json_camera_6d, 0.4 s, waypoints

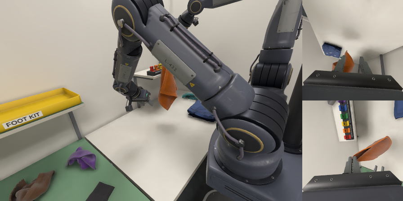R 98 -304 757, -42 48 77, 55 81 -21, 2. L -21 17 757, 45 42 79, -87 -1 50, 43. Base. Camera 563, -9 -91 -41
{"right": {"position": [0.098, -0.304, 0.757], "rotation": [0.725, -0.338, 0.601, 0.548, 0.811, -0.205], "gripper": 0.002}, "left": {"position": [-0.021, 0.017, 0.757], "rotation": [-0.212, 0.908, -0.361, -0.868, -0.006, 0.496], "gripper": 0.043}, "base": [0.000, 0.000, 0.000]}

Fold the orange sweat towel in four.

{"right": {"position": [0.097, -0.304, 0.757], "rotation": [0.724, -0.338, 0.601, 0.549, 0.811, -0.205], "gripper": 0.004}, "left": {"position": [-0.003, 0.000, 0.760], "rotation": [-0.251, 0.966, -0.061, -0.764, -0.160, 0.626], "gripper": 0.043}, "base": [0.000, 0.000, 0.000]}
